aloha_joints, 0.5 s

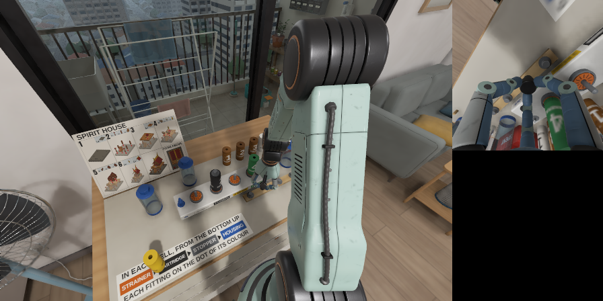R joints 38 23 128 9 24 -48, 290 -233 104, 1 -1 -100, 100 4 0, 23, tips 0 -19 146, 18 10 146, -17 9 146. Torso joints 305. Base. Camera 34 161 749, 56 -43 -71, -61 -79 0
[0.655, 0.406, 2.242, 0.149, 0.411, -0.833, 0.16, 0.000, -0.019, 0.146, 0.018, 0.010, 0.146, -0.017, 0.009, 0.146, 0.305, 0.000, 0.000, 0.000]

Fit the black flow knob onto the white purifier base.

[0.744, 0.555, 1.915, 0.116, 0.591, -1.334, 0.05, 0.000, -0.006, 0.140, 0.002, -0.001, 0.137, -0.001, 0.001, 0.138, 0.305, 0.000, 0.000, 0.000]
